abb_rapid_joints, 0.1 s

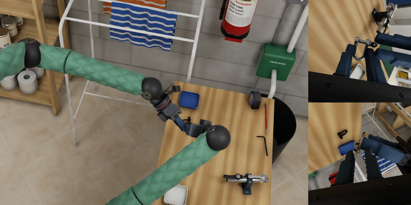R joints 38 -2 4 83 -137 108 146, 917 -114 175, 12 70 -71, -79 50 35, 19. L joints 62 27 -73 87 75 -43 -127, 901 -86 151, 32 -70 -64, -13 -70 70, 23. Torso joints 777. Camera 183 -776 1619, 38 47 -80, 83 -56 6
T_ROB_R: MoveAbsJ [38.3,-1.9,4.1,83.1,-137.1,107.6,145.9], vmax, fine, tool0;
T_ROB_R: g_MoveTo 19.0;
T_ROB_L: MoveAbsJ [62.4,26.8,-72.7,87.5,75.2,-42.9,-127.4], vmax, fine, tool0;
T_ROB_L: g_MoveTo 22.6;
Set_torso [777.3];

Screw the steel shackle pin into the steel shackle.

T_ROB_R: MoveAbsJ [38.0,1.7,-0.2,83.3,-132.3,104.7,123.8], vmax, fine, tool0;
T_ROB_L: g_MoveTo 0.0;
